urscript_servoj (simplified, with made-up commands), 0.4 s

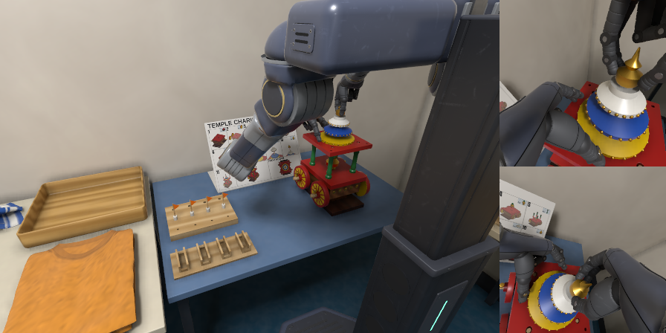R joints 43 100 -87 125 65 -100 109, 412 -168 322, 0 0 -100, 88 -48 0, 25, tips 14 27 124, 24 66 125, 6 67 125, -10 43 56, -22 41 51. L joints 11 44 -54 77 74 -63 4, 454 -134 225, -43 -48 -76, -67 74 -8, 96, tips 17 10 122, 24 -104 125, 6 -107 125, -10 -40 66, -22 -39 60. Torso joints 658. Base. Camera -343 458 625, 82 -30 -49, -35 -94 -2
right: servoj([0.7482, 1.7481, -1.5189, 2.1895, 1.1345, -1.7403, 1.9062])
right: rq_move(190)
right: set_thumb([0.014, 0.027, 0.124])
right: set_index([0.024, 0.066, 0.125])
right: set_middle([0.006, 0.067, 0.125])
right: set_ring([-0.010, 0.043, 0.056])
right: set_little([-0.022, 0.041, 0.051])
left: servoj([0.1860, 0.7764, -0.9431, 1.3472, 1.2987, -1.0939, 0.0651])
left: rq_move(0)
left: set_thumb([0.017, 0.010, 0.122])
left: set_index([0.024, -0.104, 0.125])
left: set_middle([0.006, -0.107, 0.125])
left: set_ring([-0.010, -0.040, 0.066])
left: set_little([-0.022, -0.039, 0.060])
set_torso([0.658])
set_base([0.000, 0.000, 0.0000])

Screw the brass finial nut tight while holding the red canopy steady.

right: servoj([0.9487, 1.7203, -1.4839, 2.2476, 1.1000, -1.4742, 1.4869])
right: rq_move(164)
right: set_thumb([0.014, 0.021, 0.124])
right: set_index([0.024, 0.072, 0.125])
right: set_middle([0.006, 0.073, 0.125])
right: set_ring([-0.010, 0.042, 0.057])
right: set_little([-0.021, 0.041, 0.051])
left: servoj([0.1817, 0.7750, -0.9477, 1.3363, 1.2973, -1.0990, 0.0609])
left: rq_move(28)
left: set_thumb([0.012, 0.007, 0.122])
left: set_index([0.024, -0.105, 0.124])
left: set_middle([0.004, -0.101, 0.127])
left: set_ring([-0.010, -0.040, 0.065])
set_base([0.000, 0.000, 0.0003])
